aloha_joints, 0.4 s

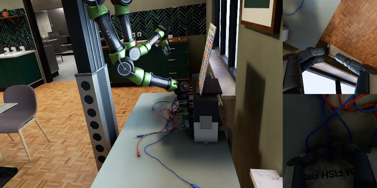R joints -17 8 59 -36 -74 -62, 484 -149 32, 10 11 -99, -8 99 10, 4, tips 0 -11 126, 12 10 130, -12 11 130. L joints 46 -3 121 -34 -95 -115, 316 540 320, 15 5 -99, -46 89 -2, 24, tips 0 21 130, 12 -20 130, -12 -20 130. Torso joints 831. Base. Camera 510 -1214 679, -24 90 -36, 97 21 -11
[0.805, -0.054, 2.110, -0.592, -1.654, -2.009, 0.19, 0.000, 0.021, 0.130, 0.012, -0.020, 0.130, -0.012, -0.020, 0.130, -0.301, 0.146, 1.027, -0.630, -1.289, -1.089, 0.03, 0.000, -0.011, 0.126, 0.012, 0.010, 0.130, -0.012, 0.011, 0.130, 0.831, 0.000, 0.000, 0.000]

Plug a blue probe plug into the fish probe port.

[0.804, -0.053, 2.109, -0.593, -1.655, -2.009, 0.19, 0.000, 0.021, 0.130, 0.012, -0.019, 0.130, -0.012, -0.020, 0.130, -0.298, 0.161, 1.012, -0.631, -1.285, -1.090, 0.00, 0.000, 0.001, 0.119, 0.012, 0.000, 0.124, -0.012, -0.001, 0.123, 0.831, 0.000, 0.000, 0.000]
